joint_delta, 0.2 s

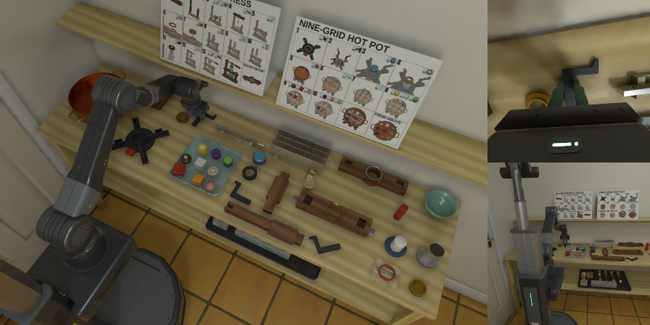R joints -2 66 54 -2 48 7, 771 -40 16, 20 -1 -98, -6 -100 0, 19. Torso joints 441. Base. Camera -104 -689 1336, 48 24 -85, 44 -90 0

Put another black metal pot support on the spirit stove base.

R502484510506502485481 B500500500
